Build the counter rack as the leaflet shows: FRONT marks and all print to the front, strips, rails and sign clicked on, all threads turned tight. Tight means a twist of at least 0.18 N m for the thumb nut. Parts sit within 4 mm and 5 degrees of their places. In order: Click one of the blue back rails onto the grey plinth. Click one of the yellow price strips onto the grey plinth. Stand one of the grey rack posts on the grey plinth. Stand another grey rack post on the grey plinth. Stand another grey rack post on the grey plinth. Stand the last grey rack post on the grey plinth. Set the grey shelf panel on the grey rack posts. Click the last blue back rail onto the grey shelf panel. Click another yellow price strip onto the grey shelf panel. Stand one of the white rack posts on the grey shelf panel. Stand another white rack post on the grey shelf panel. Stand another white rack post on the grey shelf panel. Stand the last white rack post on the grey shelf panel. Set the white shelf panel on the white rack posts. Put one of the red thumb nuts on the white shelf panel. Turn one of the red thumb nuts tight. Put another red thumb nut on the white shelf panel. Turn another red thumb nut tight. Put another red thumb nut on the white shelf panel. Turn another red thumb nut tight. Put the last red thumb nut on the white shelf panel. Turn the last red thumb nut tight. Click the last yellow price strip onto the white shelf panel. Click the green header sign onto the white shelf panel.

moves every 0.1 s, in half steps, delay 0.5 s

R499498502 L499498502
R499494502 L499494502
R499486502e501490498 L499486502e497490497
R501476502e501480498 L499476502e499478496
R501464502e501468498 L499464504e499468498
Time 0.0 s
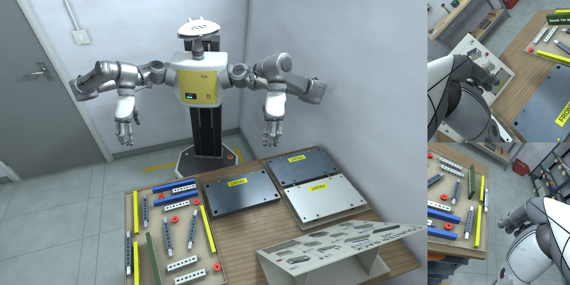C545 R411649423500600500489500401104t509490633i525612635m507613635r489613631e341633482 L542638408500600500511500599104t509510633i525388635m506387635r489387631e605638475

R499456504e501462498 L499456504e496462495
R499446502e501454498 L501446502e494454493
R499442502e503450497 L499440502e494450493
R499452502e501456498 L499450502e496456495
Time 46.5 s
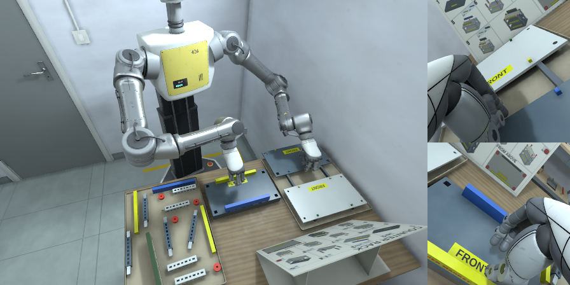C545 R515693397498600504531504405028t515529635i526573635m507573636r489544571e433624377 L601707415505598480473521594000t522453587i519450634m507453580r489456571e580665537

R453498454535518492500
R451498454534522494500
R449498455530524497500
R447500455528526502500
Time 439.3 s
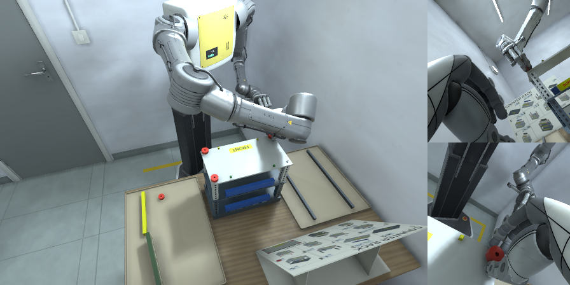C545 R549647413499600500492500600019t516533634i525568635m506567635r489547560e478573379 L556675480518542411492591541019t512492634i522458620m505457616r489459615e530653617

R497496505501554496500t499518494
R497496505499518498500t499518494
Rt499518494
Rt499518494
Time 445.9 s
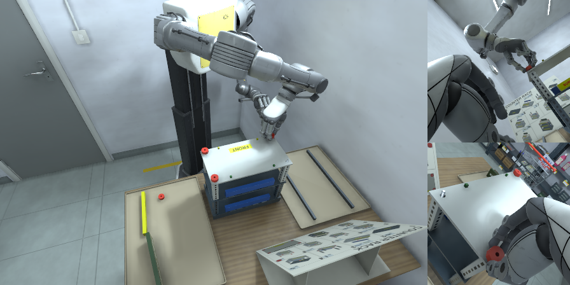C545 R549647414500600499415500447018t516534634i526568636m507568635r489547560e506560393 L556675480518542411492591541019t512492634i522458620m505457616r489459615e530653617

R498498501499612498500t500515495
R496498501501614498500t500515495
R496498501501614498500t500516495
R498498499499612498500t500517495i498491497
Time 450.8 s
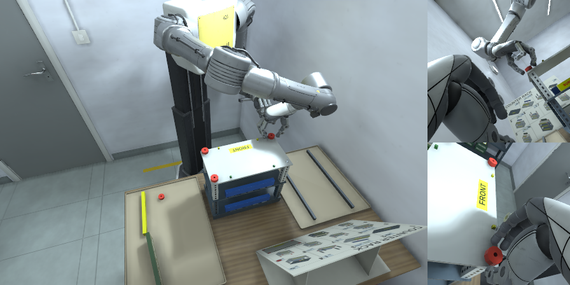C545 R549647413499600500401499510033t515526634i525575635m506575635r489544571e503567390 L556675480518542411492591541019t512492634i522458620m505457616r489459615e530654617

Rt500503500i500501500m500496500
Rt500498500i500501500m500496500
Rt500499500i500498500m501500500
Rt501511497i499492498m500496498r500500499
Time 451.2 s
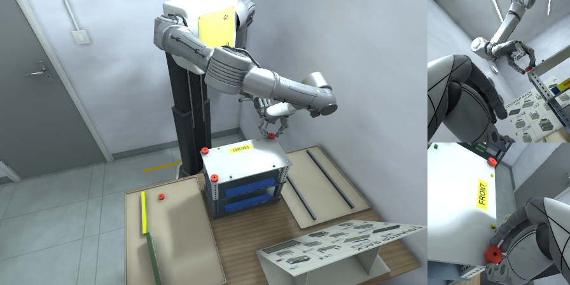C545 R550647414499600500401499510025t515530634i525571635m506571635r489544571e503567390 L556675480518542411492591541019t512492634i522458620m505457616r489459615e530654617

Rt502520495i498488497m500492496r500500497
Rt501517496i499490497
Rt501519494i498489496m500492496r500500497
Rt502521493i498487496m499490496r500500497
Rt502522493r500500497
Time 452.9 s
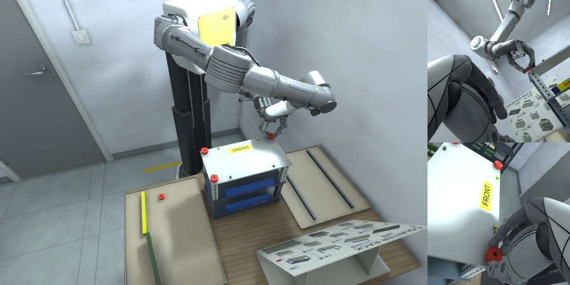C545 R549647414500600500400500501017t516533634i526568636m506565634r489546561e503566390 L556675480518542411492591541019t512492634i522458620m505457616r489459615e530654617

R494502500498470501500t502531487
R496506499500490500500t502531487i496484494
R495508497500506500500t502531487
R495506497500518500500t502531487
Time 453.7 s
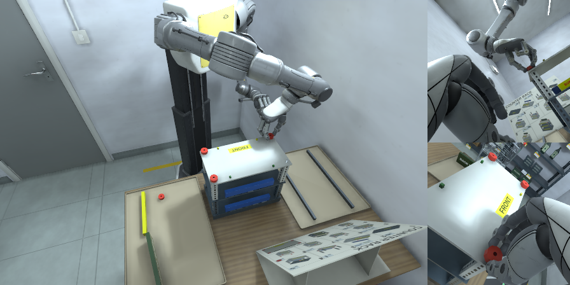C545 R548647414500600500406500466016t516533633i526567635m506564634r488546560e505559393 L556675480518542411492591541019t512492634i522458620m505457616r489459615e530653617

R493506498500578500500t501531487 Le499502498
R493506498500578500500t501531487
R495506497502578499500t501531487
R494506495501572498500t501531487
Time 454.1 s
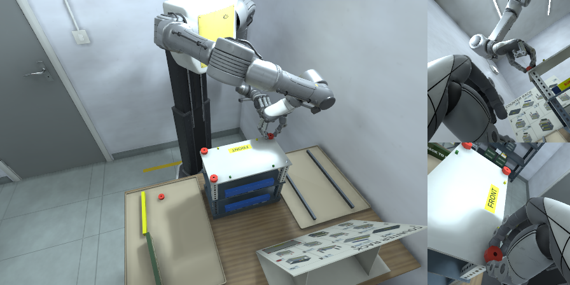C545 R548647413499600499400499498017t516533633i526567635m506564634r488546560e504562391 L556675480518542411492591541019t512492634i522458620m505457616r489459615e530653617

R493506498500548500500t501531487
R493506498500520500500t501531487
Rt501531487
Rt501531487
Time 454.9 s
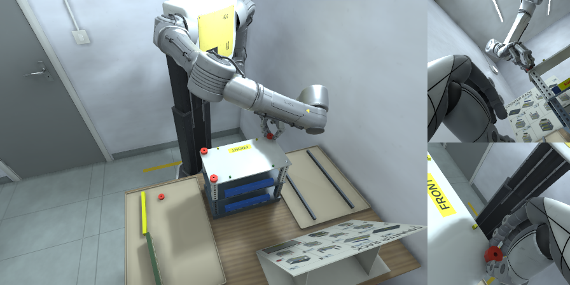C545 R549647413499600500431499572017t516533633i526567635m506564634r488546560e492568384 L556675480518542411492591541019t512492634i522458620m505457616r489459615e530653617

R500504500500572500500t500531488i497483494
R498502499500552500500t500530488m500490496
R498502501500524500500t500530488
Rt500530487m500489495
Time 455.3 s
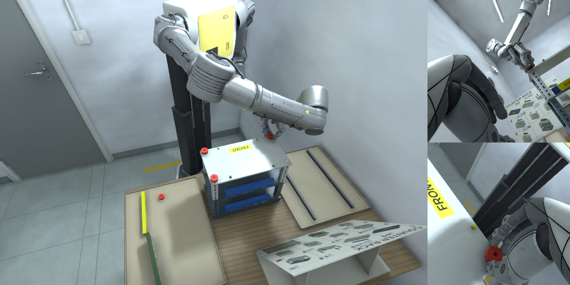C545 R549647413499600500436499577016t516533633i526567635m506564634r488546560e491569384 L556675480518542411492591541019t512492634i522458620m505457616r489459615e530653617

Rt500530487
R499502502500504500500t500530488
R498502501499516498500t500530488
R498502501499534498500t500530488
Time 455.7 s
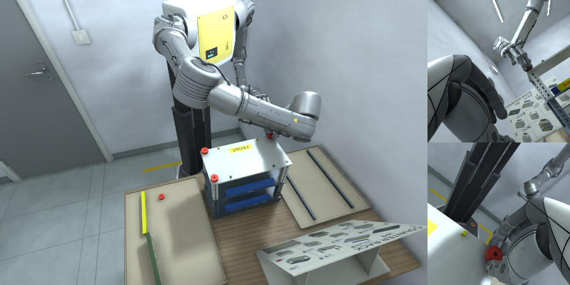C545 R549647413499600500469499595016t516534633i526567635m506565634r488546560e483570381 L556675480518542411492591541019t512492634i522458620m505457616r489459615e530653617

R496504501500558500500t500530488
R496502501500572500500t499530488
R498502501500552500500t499530488
R498502501502522499500t499530488
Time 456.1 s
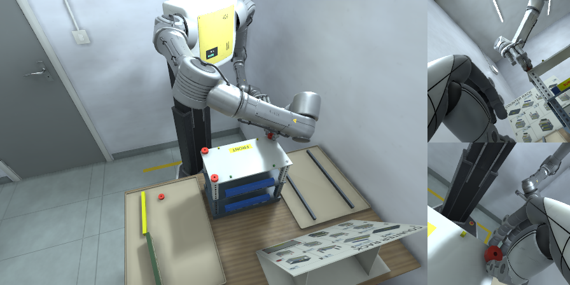C545 R550647413499600500471499596016t516534633i526567635m506565634r488546560e483570380 L556675480518542411492591541019t512492634i522458620m505457616r489459615e530653617

Rt499530488
R501502502500504500500t499530488
Rt499530488
Rt499531488m500490496
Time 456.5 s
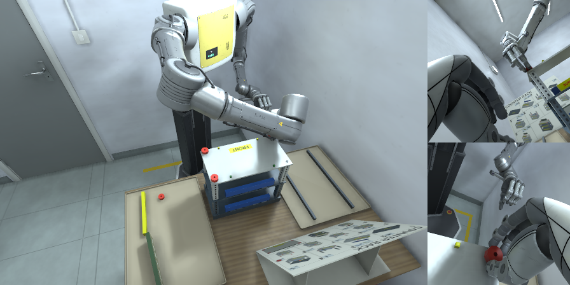C545 R549647413499600500510500599016t516534633i526567635m506565634r488546560e473569378 L556675480518542411492591541019t512492634i522458620m505457616r489459615e530653617

R498502501500504500500t499531488
R498502501500516500500t499531488
R498502501500534500500t499531487
R496504501500560500500t499531487
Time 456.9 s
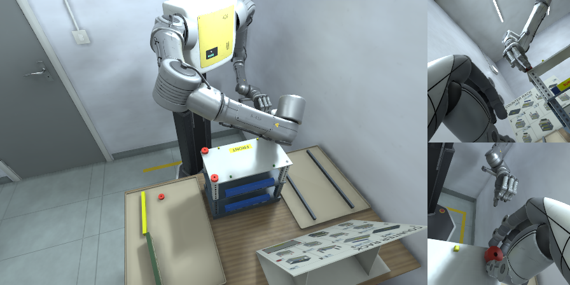C545 R549647413499600501514500599016t516533633i526567635m506565634r488546560e471569377 L556675480518542411492591541019t512492634i522458620m505457616r489459615e530653617

R496504501500574500500t499531487
R496502501500552500500t499530488
R497502503499522498500t499530488
Rt499530488
Rt499530488
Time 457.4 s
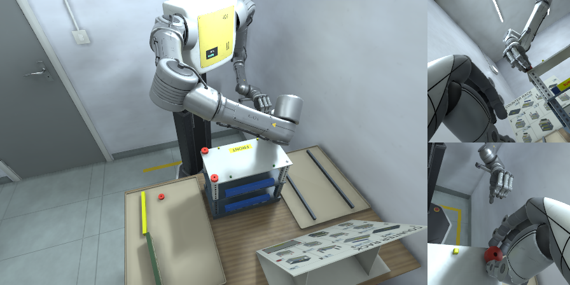C545 R549647413499600500525500597017t516533633i526567635m507565634r488546560e468569377 L556675480518542411492591541019t512492634i522458620m505457616r489459615e530653617

Rt499530488
Rt501539481i496478491m499486493
R495502504t502543477i495476489m499483491
R495502504501506502500t503545476i495473489m498481491
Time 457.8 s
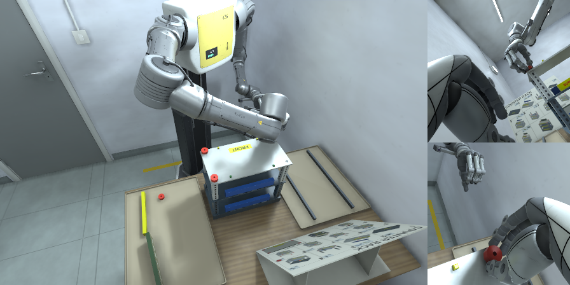C545 R549647413500600500555500583016t516534633i526567635m507564634r488546560e461566376 L556675480518542411492591541019t512492634i522458620m505457616r489459615e530653617

R495502504501516502500t503545476
R497502503500528500500t503546476
R496502501500542500500t503546476i502472488
R494502502502544499500t502546475
R495502504502528499500t502546475
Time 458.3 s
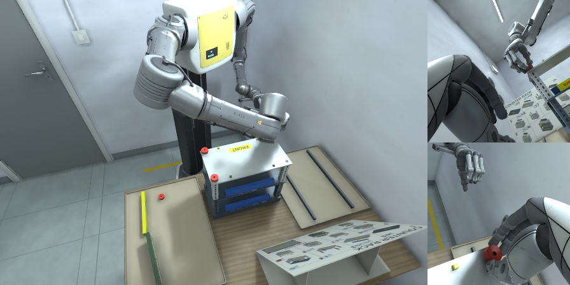C545 R549647413500600500556500583016t516534633i525567635m508564634r488546560e460566376 L556675480518542411492591541019t512492634i522458620m505457616r489459615e530653617

R497502503t501544476i496470487m501490495
Rt501543476i495469486
Rt501543476
Rt499528488i496481493m500494497
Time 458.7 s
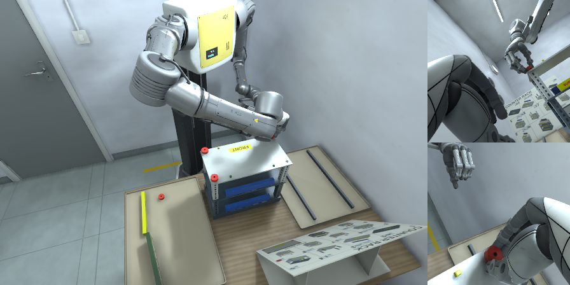C545 R549647413500600500569500573015t516534633i520568636m505562634r488546560e458563376 L556675480518542411492591541019t512492634i522458620m505457616r489459615e530653617

R497500503t500505498i500496499m500499499
R497498503t500499500i501500500m499500500
R497496503i499500500m499501500
R497496505t500500499i499501500
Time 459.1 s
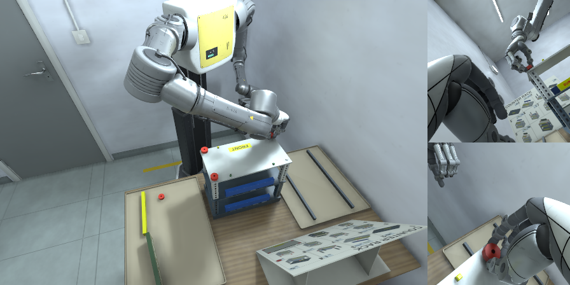C545 R549647413500600501577499564011t516537633i528569636m506557633r488546560e456561376 L556675480518542411492591541019t512492634i522458620m505457616r489459615e530653617

R497494505t500500499m500501500
Rt500497500i500504500m500504500
R497494505t499493501i499507499m501513501r500498504
Rt499492501m501518501r501497507
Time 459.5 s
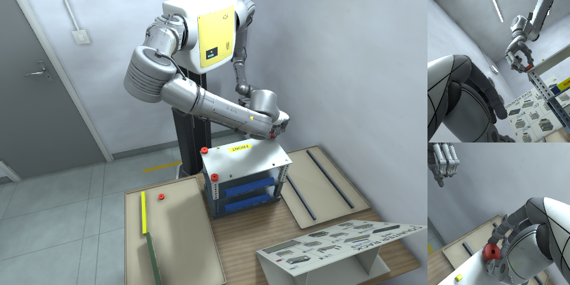C545 R549647413500600501577499564014t516534633i528570636m505559633r488546560e456561376 L556675480518542411492591541019t512492634i522458620m505457616r489459615e530653617

Rt499495501i499502499m502518501r501498508
Ri499499500m501507501r501499506
R500498500m501499501r500500504
Rm500496501
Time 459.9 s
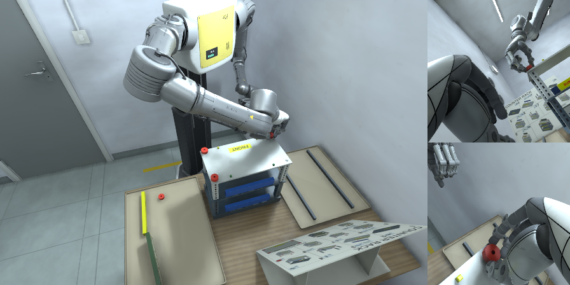C545 R549647413500600501577499564019t516532633i527573636m505562633r488546560e456561376 L556675480518542411492591541019t512492634i522458620m505457616r489459615e530653617

R501498502i500499500
R501498502r500500501
hold
hold
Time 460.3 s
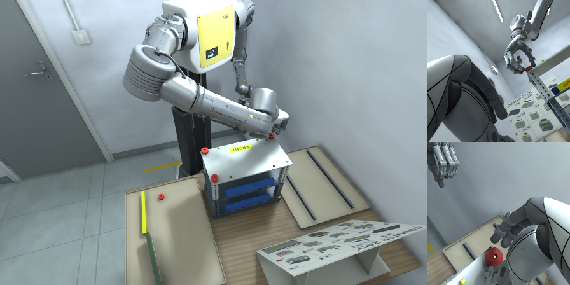C545 R549646413500600501577499564036t514526634i526577635m507579635r490543569e456560376 L556675480518542411492591541019t512492634i522458620m505457616r489459615e530653617

R499478502
R493460504e497468505
R464456505497500503500e470456505
R428464503495498506500e443460506
R402472502496496507500
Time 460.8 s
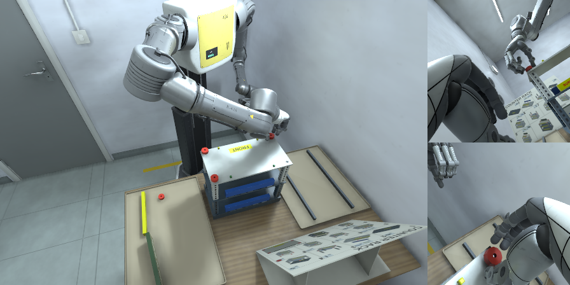C545 R549646413500600501577499564034t514526634i526576635m507576635r489543571e456560376 L556675480518542411492591541019t512492634i522458620m505457616r489459615e530653617

R390478501496494507500
R387486498497492509500
R386494494497492509500
R388500494498490509500
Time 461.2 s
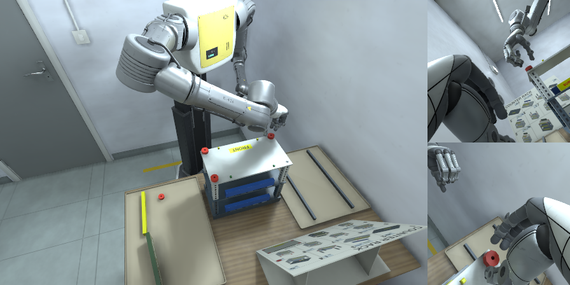C545 R544639413499600499577501564034t514526634i526576635m507576635r489543571e453555377 L556675480518542411492591541019t512492634i522458620m505457616r489459615e530653617

R387506492498486509500
R386514488500484508500
R387522486500484508500
R390532482500482506500
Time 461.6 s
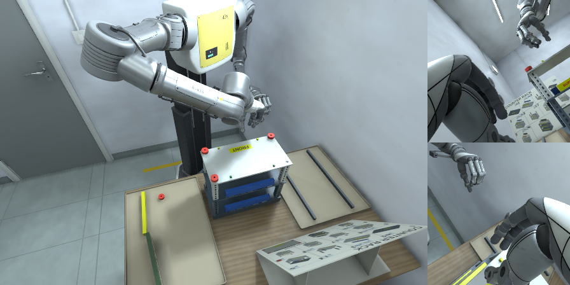C545 R522635413494600496574507567034t514526634i526576635m507576635r489543571e435548379 L556675480518542411492591541019t512492634i522458620m505457616r489459615e530653617

R395540477502478506500
R400546473504478505500
R404552472503476503500
R408560471502474501500
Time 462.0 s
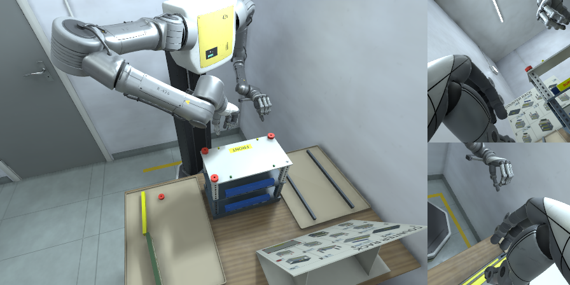C545 R498637410490599495567510574034t514526634i526576635m507576635r489543571e415548385 L556675480518542411492591541019t512492634i522458620m505457616r489459615e530653617

R412566470502474501500
R416570469504474499500
R419572468503474497500
R424576468503472497500e514522485
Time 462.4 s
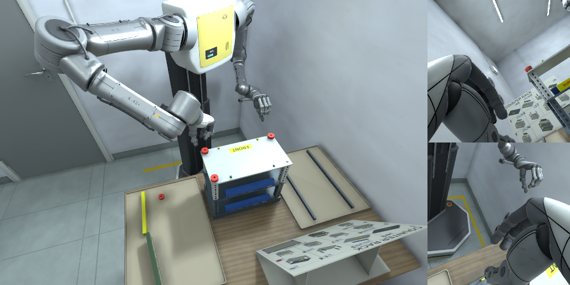C545 R477646405489599495555511583034t514526634i526576635m507576635r489543571e401549392 L556675480518542411492591541019t512492634i522458620m505457616r489459615e530653617

R428580467503472497500
R434582467505472494500
R439586470505472494500
R443590471503472495500
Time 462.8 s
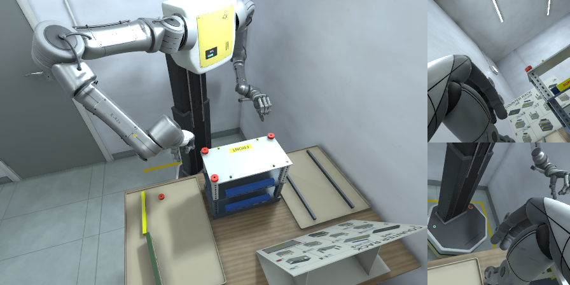C545 R459660398491599496538507592034t514526634i526576635m507576635r489543571e397552394 L556675480518542411492591541019t512492634i522458620m505457616r489459615e530653617

R450592473502476493500
R461586480501482496500
R473576487499488498500
R488558493
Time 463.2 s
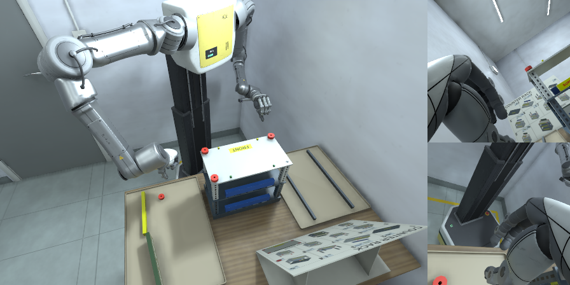C545 R444678391495600499520502598034t514526634i526576635m507576635r489543571e400558391 L556675479518542411492591541019t512492634i522458620m505457616r489459615e530653617

R496542499e519532492
R499522502e515516494
R501506502
hold
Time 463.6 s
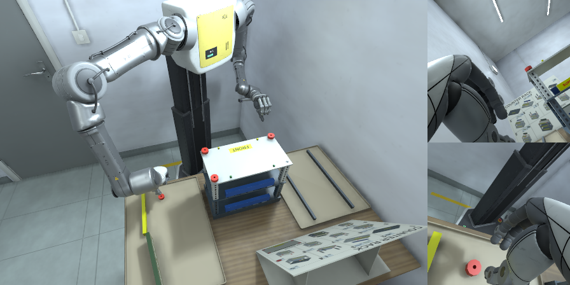C545 R434697385499600501504499600034t514526634i526575635m507576635r489543571e406572386 L556675479518542411492591541019t512492634i522458620m505457616r489459615e530653617

hold
hold
hold
hold
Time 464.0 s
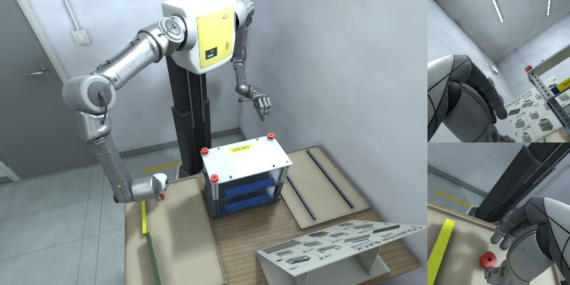C545 R433705385499600501503499600034t514526634i526575635m507576635r489543571e410579384 L556675479518542411492591541019t512492634i522458620m505457616r489459615e530653617

R501496504
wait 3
R499506504
R499514504
R499518504
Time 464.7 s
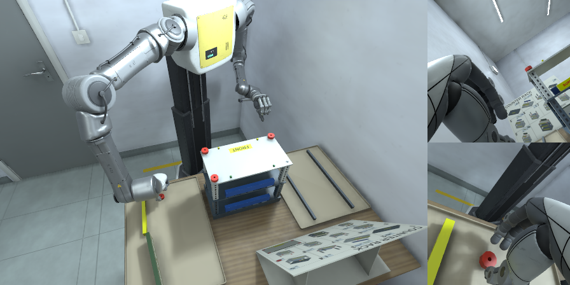C545 R433705385499600500503500600034t514526634i526575635m507576635r489543571e410579384 L556675479518542411492591541019t512492634i522458620m505457616r489459615e530653617

R501518504
R501516504
R501512502
hold
hold
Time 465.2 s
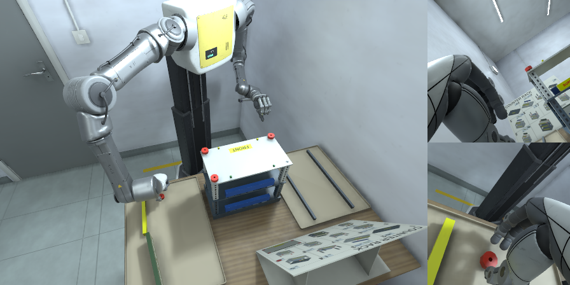C545 R433706385499600500503500600034t514526634i526575635m507576635r489543571e410580384 L556675480518542411492591541019t512492634i522458620m505457616r489459615e530653617

hold
Rt500502500i500496500m500496500
Rt501504500i500495500m500495500
Ri500495500m500495500
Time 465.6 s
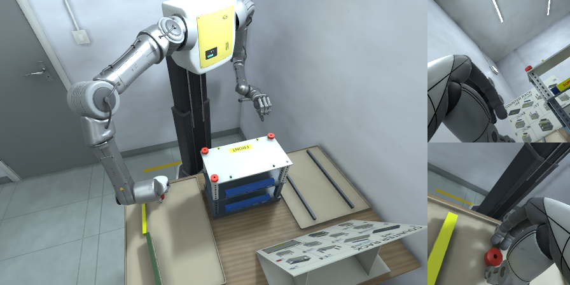C545 R433710385499600501503499600034t514526634i526575635m507576635r489543571e411583384 L556675479518542411492591541019t512492634i522458620m505457616r489459615e530653617

Rt501504500i500494500m500495500
Ri500495500m500495500
Rt500503501i500494500m500495500
Rt500499500i500499500m500495500
Rt500503499i499498499m500498499
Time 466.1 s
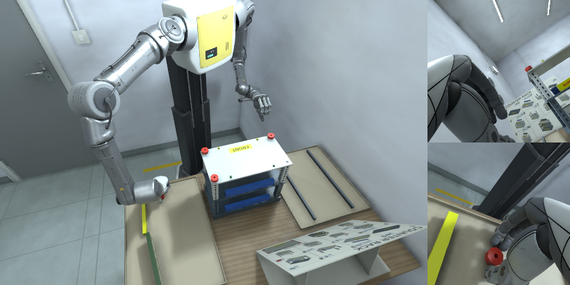C545 R433710385499600500503500600029t515527634i526572636m507573635r489543571e411584384 L556675480518542411492591541019t512492634i522458620m505457616r489459615e530653617

Rt501510497i499495498m500497498r500500498
Rt501514496i499494498m500496497r500500497
Rt501513497r500500497
Rt501512497i499494498m500495498r500500497
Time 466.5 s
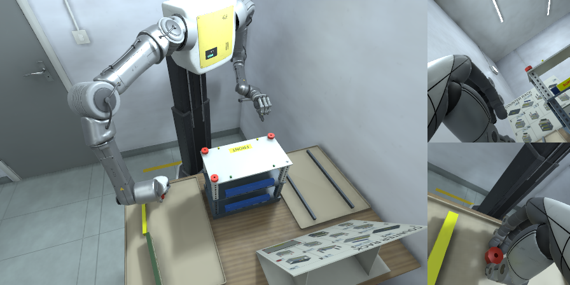C545 R433710385499600500503500600021t515530634i526567636m507567636r489543571e411584384 L556675479518542411492591541019t512492634i522458620m505457616r489459615e530653617

Rt501512497i499493498r500500497
Rt501512497m500494498r500500497
Rt501513497r500500497
Rt501513497i498493498r500501497
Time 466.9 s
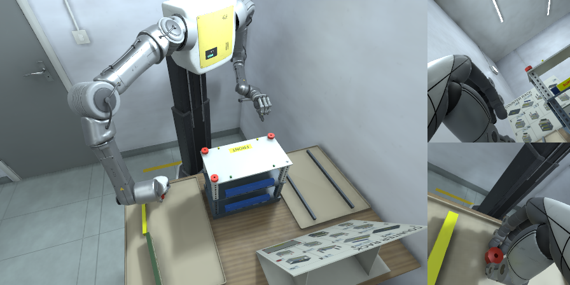C545 R433710385499600500503500600019t515531634i526566635m507566635r489543570e411584384 L556675479518542411492591541019t512492634i522458620m505457616r489459615e530653617

Rt501513497r500501497
R499490502t501513497
R499478502t501513497r500501498
R501458502502500499500t501513497
